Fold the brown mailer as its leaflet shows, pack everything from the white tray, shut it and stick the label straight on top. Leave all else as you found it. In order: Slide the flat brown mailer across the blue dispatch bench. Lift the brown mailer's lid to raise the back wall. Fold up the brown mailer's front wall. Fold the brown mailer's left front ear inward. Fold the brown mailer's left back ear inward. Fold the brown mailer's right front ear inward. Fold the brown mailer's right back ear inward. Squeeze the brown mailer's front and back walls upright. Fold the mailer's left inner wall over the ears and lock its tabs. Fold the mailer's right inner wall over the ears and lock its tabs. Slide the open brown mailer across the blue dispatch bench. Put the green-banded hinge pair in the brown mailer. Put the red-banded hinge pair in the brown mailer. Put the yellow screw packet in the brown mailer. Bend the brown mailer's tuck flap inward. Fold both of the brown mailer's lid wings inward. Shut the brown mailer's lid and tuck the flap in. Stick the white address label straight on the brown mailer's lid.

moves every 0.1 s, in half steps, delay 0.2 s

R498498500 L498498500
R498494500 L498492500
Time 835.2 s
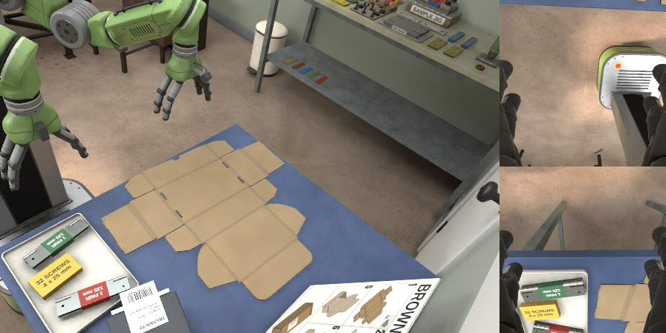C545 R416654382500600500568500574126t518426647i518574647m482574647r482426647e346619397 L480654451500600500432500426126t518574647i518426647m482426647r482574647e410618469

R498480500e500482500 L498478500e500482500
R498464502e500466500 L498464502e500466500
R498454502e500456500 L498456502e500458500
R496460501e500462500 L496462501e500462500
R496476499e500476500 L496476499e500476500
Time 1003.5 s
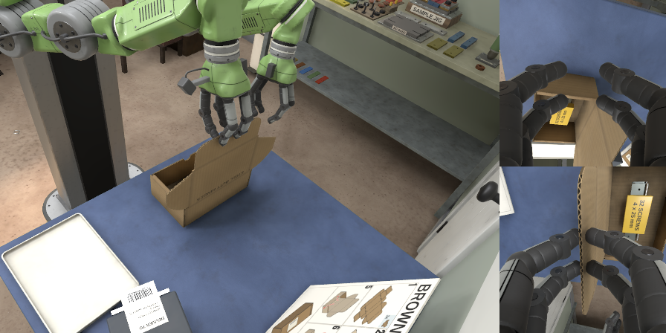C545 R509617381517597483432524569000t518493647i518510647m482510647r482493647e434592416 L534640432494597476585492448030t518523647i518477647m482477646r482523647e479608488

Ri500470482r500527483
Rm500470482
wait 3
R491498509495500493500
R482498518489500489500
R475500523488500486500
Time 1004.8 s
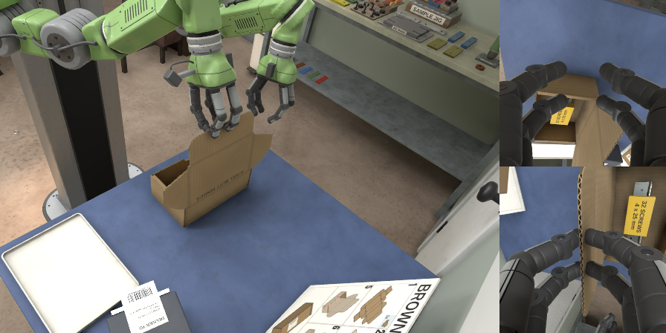C545 R505618385528592472435540565000t518495646i518508645m482508646r482495645e426603423 L534640432494597476585492448030t518523647i518477647m482477646r482523647e479608488

R480520518471500472500
R482526518471502472500e425566533 Le502498498
R484532514471502472500
R486536512473500472500i500472484
R489540509475500475500
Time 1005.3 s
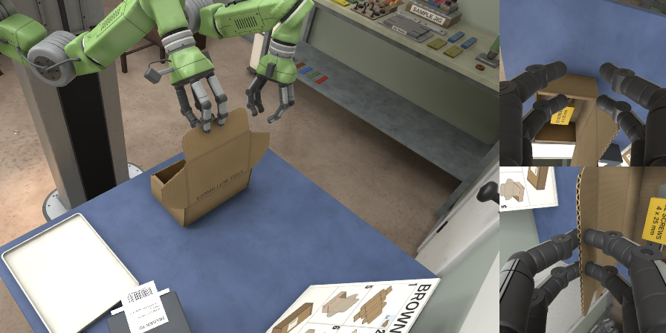C545 R500619390548573451449569552000t518495646i518507645m482508646r482494646e410621431 L534640432494597476585492448030t518523647i518477647m482477646r482523647e479608488

R491544507478500479500
R493546505482500484500
R494542503487500488500t500517491i500478489m500477488r500520489
R496540501500500500500t500506497i500492496m500491496r500507497
R498536500511500511500t500499500i500499499m500499499r500499500
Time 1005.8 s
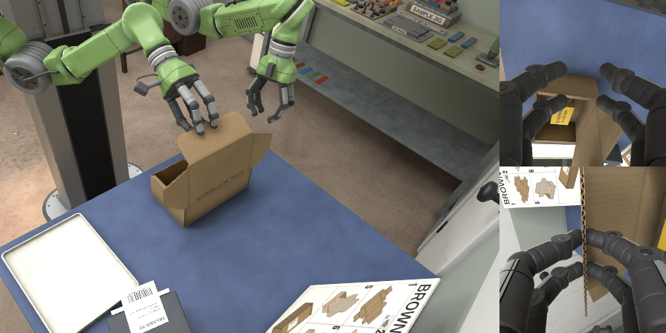C545 R498625392561549438465587535000t518495646i518508646m482508646r482495645e393633436 L534640432494597476585492448030t518523647i518477647m482477646r482523647e479608488

R500530498518500516500t500498501i500500499m500500499r500498501
R501524496520500519500t500497501i500499499m500500499r500497501
R500520498520500521500t500497500i500500498m500500498r500498500
R498518500518500520500t500493500i500503498m500503498r500495500
R498514500512500514500t500487499i500509498m500509498r500489500
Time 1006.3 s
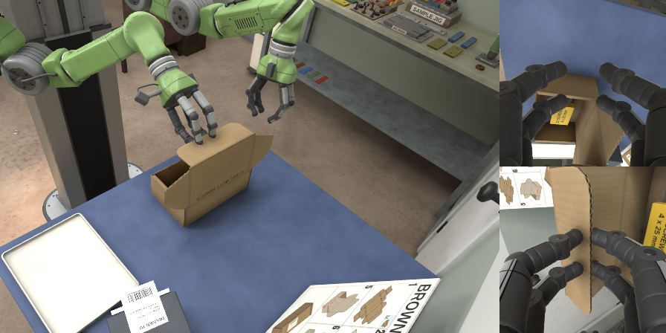C545 R497632393558557442460582541004t518493647i518512647m482512647r482492646e393632436 L534640432494597476585492448030t518523647i518477647m482477646r482523647e479608488

Rt500487499i500511499m500510499r500489500
Ri500506501m500506501r500491501
R498500500503500504500t500496500i500504501m500503501r500491500
R500484498514502514500t500498501i500503501m500503501r500491500
R505464495525502525500r500493500
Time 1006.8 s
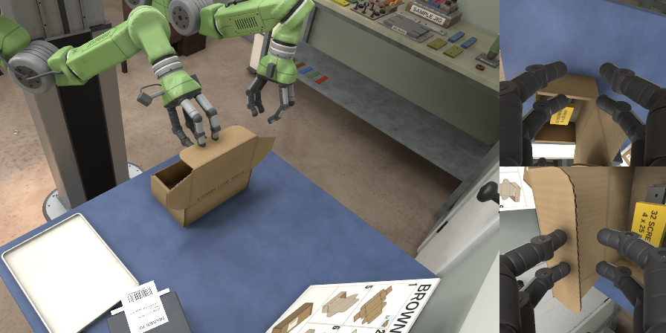C545 R497634393553566447453575547029t518477646i518522646m482522646r482478646e397630435 L534640432494597476585492448030t518523647i518477647m482477646r482523647e479608488

R511450489530500530500r500499500
R514450486530498530500r500504500
R510450487525500525500
R502448488518500518500r500504501
R487452488513498510500
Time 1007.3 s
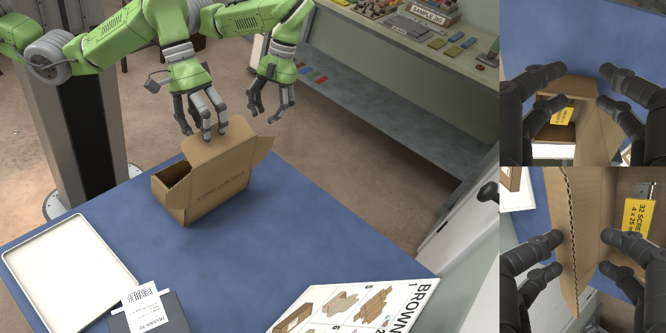C545 R499626392538584462441554560034t518475647i518525646m482524647r482471646e413617430 L535640432494597476585492448030t518523647i518477647m482477646r482523647e479608488

R472460480512498504500t500502500i500498500m500498500
R449468459516496498500t500503499i500497499m500497499r500503499
R429474439521492495500t500508498i500489497m500489497r500510497 L497492496496502498500
R421490421525490493500t500501500i500499500m500499500r500502500 L493456475485514492500
R426506416527490493500t500498501i500502501m500502501r500499501 L492420455473526489500
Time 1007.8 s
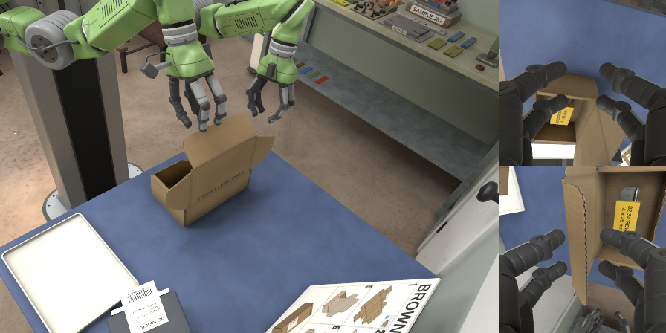C545 R495615387532591474436540565031t518477646i518524646m482523646r482475647e416604424 L535640432494597476585492448030t518523647i518477647m482477646r482523647e479608488

R448518421527492493500e479490471 L497418441475534491500e527482479
R475526430525494493500 L506446434482534496500
R505538430525494495500 L520476422492536501500
R523548428527496497500m500501500 L527498417499538506500
R527548447522496499500 L521512434503530506500
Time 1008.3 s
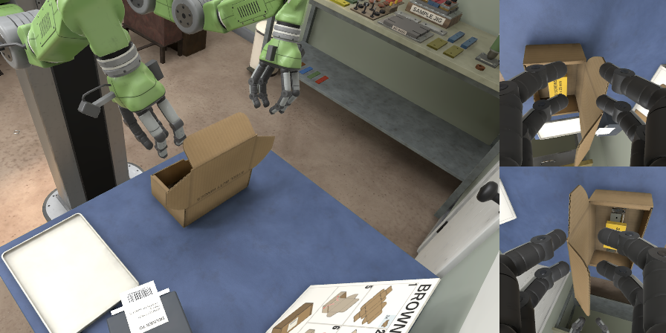C545 R480617368539592498433529568029t518477647i518522646m482522646r482478647e408601413 L534625421494592462572478434030t518523647i518477647m482477646r482523647e483604484

R520540472514498500500 L507518459503516506500
R507522495506500501500 L496514485
L492502501
hold
L498498504500500500500
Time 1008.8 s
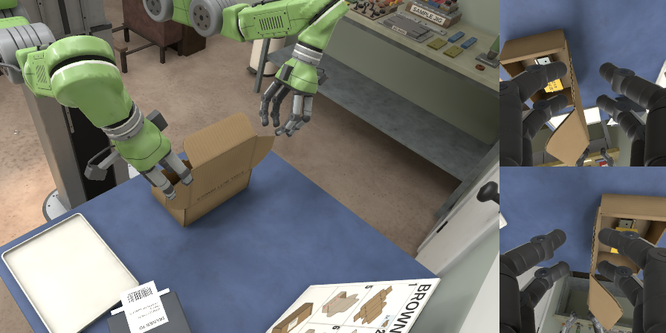C545 R485628356539591515431518570029t518477647i518523646m482523646r482478647e413600401 L538628406481592466557482420030t518523647i518477647m482477646r482523647e493598473

hold
hold
hold
hold
R497498506 L497496506
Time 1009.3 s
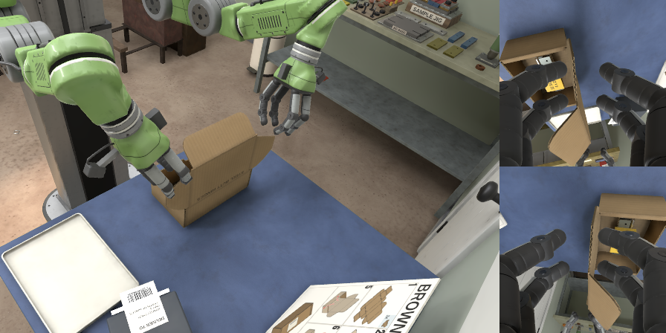C545 R485628357539591515431518570029t518477647i518523646m482523646r482478647e413600401 L538628406481592466557482420030t518523647i518477647m482477646r482523647e493598473

R497498506
L498498504
R500498502 L498500502
hold
hold
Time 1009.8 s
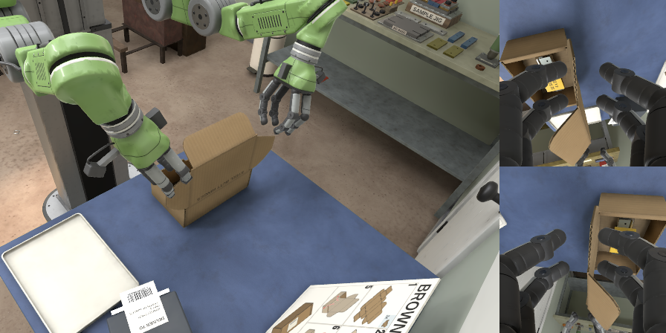C545 R485628357539591514431518570029t518477647i518523646m482523646r482478647e413600402 L538628407481592466557482420030t518523647i518477647m482477646r482523647e493598473

R501512508t500502499i500498499m500498499r500503499 L492512501502500500500t500498500i500502500m500501500r500498500
R504528513502500502500t500507498i500491497m500491497r500510497 L486526500502498500500t500493498i500508498m500508498r500491498
R506538517503500504500t500502499i500498499m500497499r500503499 L482536498502498502500t500498500i500502500m500501500r500498500
R506536515503500504500t500506499i500492498m500491498r500509498 L482534498504498502500t500494498i500508498m500508498r500492498
R506534513503500504500t500502501i500500502m500500502r500501502 L484534496505498505500t500500501i500500501m500499501r500500501
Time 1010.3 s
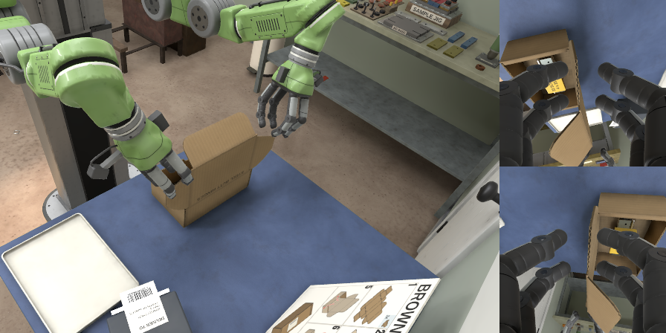C545 R486630358538591515431517570024t518480646i518520645m482520645r482481646e413601402 L536630407481592467558483420025t518520646i518480646m482479646r482520646e492600473

R507530511503500504500i500500502m500499502r500501502 L489528495505500505500t500497501i500503501m500502501r500497501
R503518506t500502501i500499502m500499502r500501502 L492518497t500497501i500502501m500502501r500497501
R501506504502500500500t500503501i500497501m500496501r500504501 Lt500495500i500504500r500496500
Rt500504500i500495500m500495500r500505500 Lt500495500i500505500m500504500r500495500
Rt500505500i500495500m500495500r500506500 Lt500495500i500505500m500504500r500495500
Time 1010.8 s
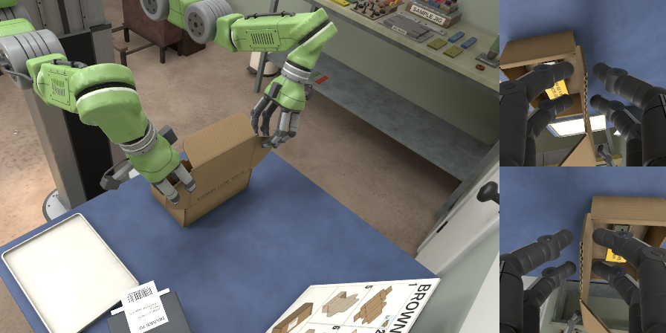C545 R487639361535592518430512571017t518484646i518517646m482516647r482485647e414604403 L533638405478593470559488420015t518516647i518484647m482483646r482515647e491604472

Rt500505500i500495500m500494500r500506500 Lt500495500i500505500m500504500r500495500
Rt500505500i500495500m500495500r500506500 Lt500495500i500505500m500504500r500495500
Rt500505500i500495500m500494500 Lt500495500i500505500m500504500r500499500
Ri500498499m500498499r500503499 Lt500499500i500500499m500504501
Rt500508496i500487493m500486493r500515492 Li500500499m500504500
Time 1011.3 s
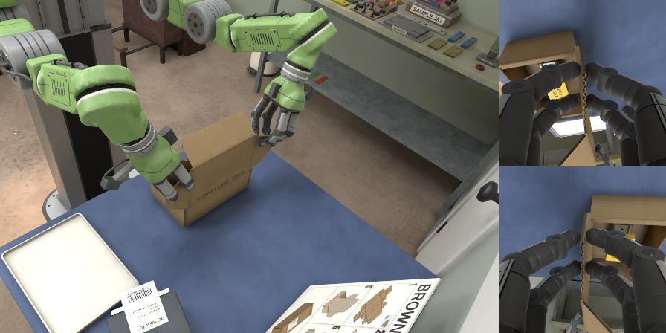C545 R488638361535592518430512571003t518491647i518510647m482509647r482492648e414604403 L533638405478593470559488420001t518508647i518490647m482489646r482509647e491604473

Rt500515491i500475486m500474485r500527484 Lm500505500
Rt500520487i500469480m500468479r500533478 Lt500490496i500513495m500510495r500487495
Rt500519488i500470482m500469480r500532479 Lt500482491i500525488m500521488r500476487
Rm500470481 Lt500477486i500532480m500529480r500468479
L498498502i500531481m500529481r500469480
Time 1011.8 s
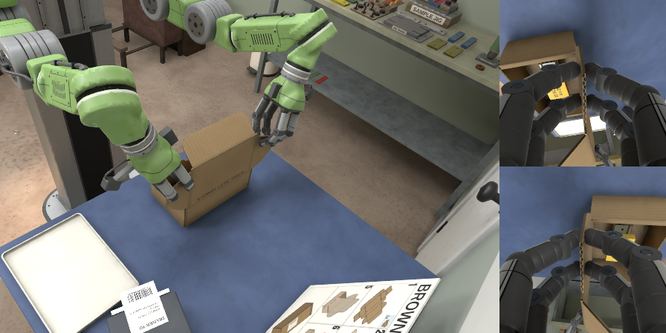C545 R488639361535592518430512571000t518494646i518508646m482507646r482494647e414604403 L533638405478593470559488420000t518507647i518491646m482493647r482509647e491604473

Lt500478487m500528482r500470481
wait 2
R496496501500504500500 L498498504498496500500
R491496507502522500500 L493498509498474504500
R488496515506544499500 L486498514497450506500
R485496520506558499500 L480498518497436508500
R485498522506560499500 L478498517497434508500
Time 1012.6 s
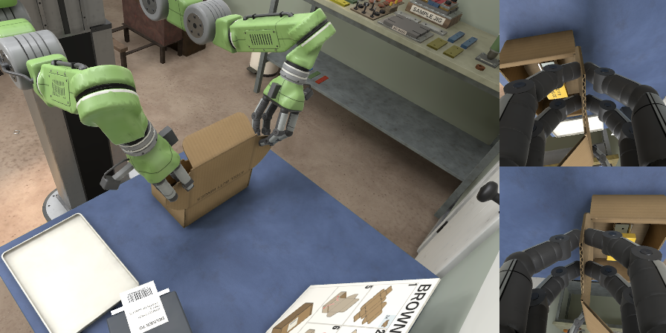C545 R487639361536592517435511575000t518494645i518507646m482507646r482494647e413605404 L533639406479592468564488424000t518505646i518492646m482494646r482507646e490605474

R489498523506560499500i500472484 L476498513497434508500
R493500521506560497500 L477500509497436508500
R495500522506560497500 L475500507497436508500
R497500524506560499500 L473500505495434507500
R499498524506560499500 L473500503495434505500
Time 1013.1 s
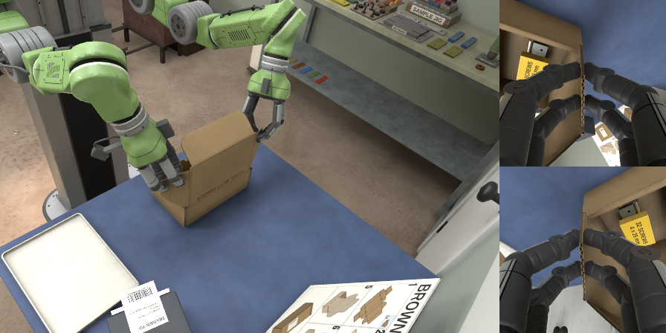C545 R485639366542591501481507598000t518494645i518506645m482507646r482495646e406609414 L529638409496591459595491471000t518505646i518493646m482493646r482506646e478611482

R499498524504560497500 L472500500495436505500
R501498524504560497500 L472500496495436505500
R503500525504560497500 L472500494495434505500
R507500523502560496500 L475500493496434503500
R507500523501560494500 L475502491494436501500
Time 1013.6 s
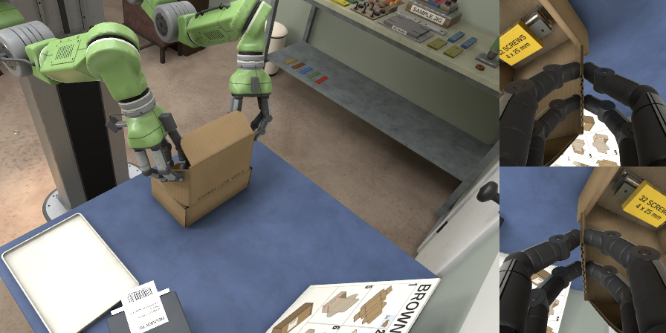C545 R485639371539591483533503594000t518494645i518507646m482507646r482495646e402611423 L523639409515591460596496528000t518505646i518492646m482493646r482506646e468615487

R509502521501560492500 L475502491492436501500
R507502521499556490500 L477502491490440499500
R499504520494536487500 L478506499485462494500
R488510519488512484500 L479510509482486486500i500530482m500529481r500471482
R481512520484498482500 L480514518482502482500
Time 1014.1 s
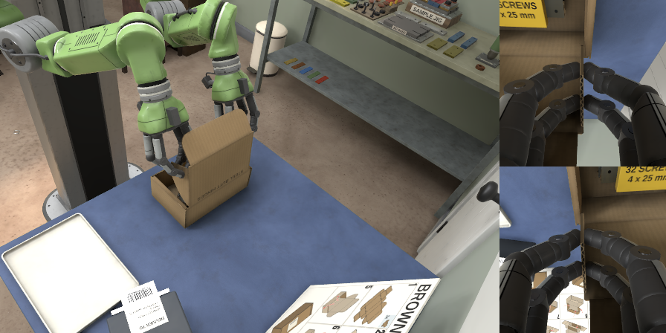C545 R487640376531589465576499565000t518494645i518507646m482507646r482495646e402611427 L518639407534589470566500575000t518505646i518492646m482493646r482506646e462615488

R480514518482496482500 L482516518482506482500
R482516516480496481500 L484518516482506482500
R484518516480496481500 L484520516482504480500
R484520514480496483500 L484522516482504480500
R484522514480496483500 L484522516482504480500
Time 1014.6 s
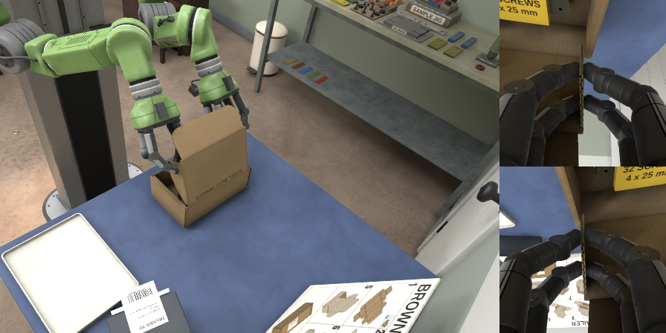C545 R483642379541578453578496562000t518494645i518507646m482507646r482495646e389618434 L514642410547578459563504578000t518505646i518492646m482494646r482506646e454623500

R486522514480496483500 L486524514482504480500
R486524512480496483500 L488526515482504480500
R486524512480496483500 L488526513482504480500
R489526511480496483500 L488528513482504480500
R489528511480496483500 L491530511484504480500
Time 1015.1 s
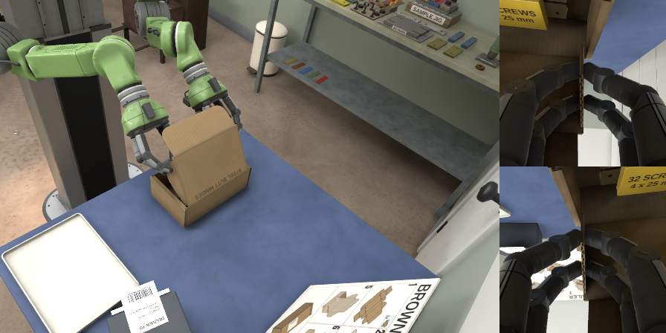C545 R480647382554561442576495565000t518494645i518507646m482507646r482495646e374624439 L512646413558561446565505576000t518505646i518492646m482494646r482506646e447629516

R491526509482496486500 L493530511486504480500
R495518505489498491500 L495522507492504487500
R498510504496498498500 L498514504497502496500
hold
hold
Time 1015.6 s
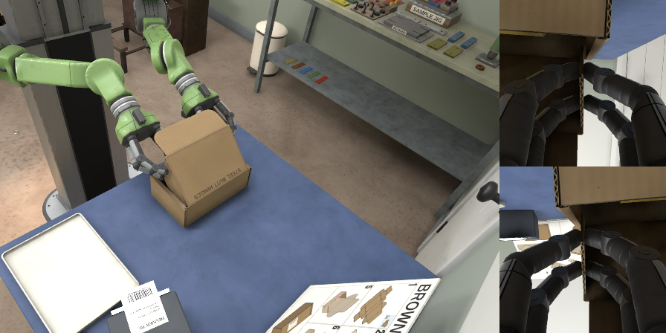C545 R478651384563543435573496568000t518494645i518507646m482507646r482495646e364628440 L510651416565543438568504573000t518505646i518492646m482494646r482506646e443632527

Rt500515492i500478488m500476487r500524487
Rt500505498i500492497m500491497r500509497
Rt500499500i500501500m500501500r500499500
Rt500499500i500501500m500501500
Rt500499499i500502499m500502499r500499499 L500506500
Rt500499499i500502499m500502499r500499499
Rt500495500i500506500m500506500r500494500
Rt500492501i500506501m500506501r500491500
